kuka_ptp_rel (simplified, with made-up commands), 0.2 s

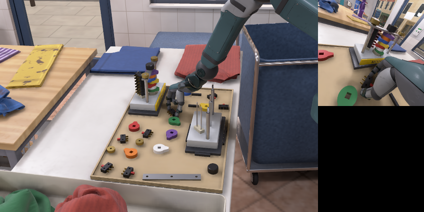R joints 68 55 100 -14 26, 319 -560 23, 28 1 -96, 3 -100 0, 25, tips 16 18 124, 15 74 125, 6 43 74. Torso joints 695. Base. Camera 932 547 805, -38 -77 -52, -88 48 -5

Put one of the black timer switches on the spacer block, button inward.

GRIP(6.7)
SET_thumb({thumb_x 0.3, thumb_y 6.5, thumb_z -1.1})
SET_index({index_x 0.6, index_y -7.9, index_z -1.2})
SET_middle({middle_x 0.0, middle_y -0.2, middle_z -1.6})
